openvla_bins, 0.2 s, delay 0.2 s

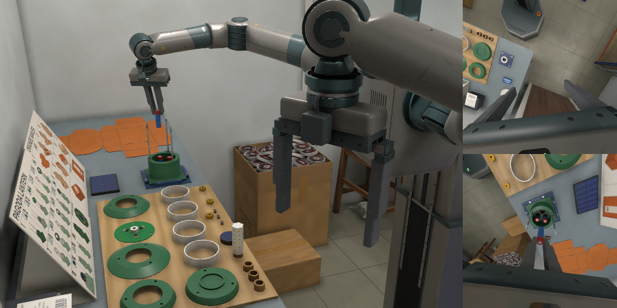R -264 -157 1720, 9 74 66, -98 -6 20, 17. L 128 88 658, 2 93 38, 75 24 -62, 128. Base. Camera 770, -2 -93 -38

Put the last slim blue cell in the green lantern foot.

129 158 141 129 128 129 0 128 128 128 128 128 128 255 128 128 128
